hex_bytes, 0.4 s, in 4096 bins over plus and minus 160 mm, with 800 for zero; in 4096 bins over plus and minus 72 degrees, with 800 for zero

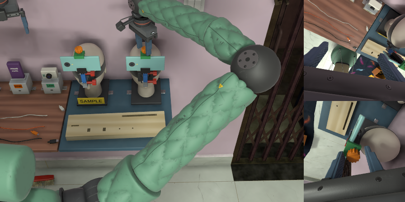R -38 825 1052, 2 100 4, -63 -2 78, 45. L -524 748 1052, 0 100 0, 96 0 27, 110. Camera 1184, -1 73 69, 100 1 0

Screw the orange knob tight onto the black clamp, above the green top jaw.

7B67CC54F800800800984800801800800800800000
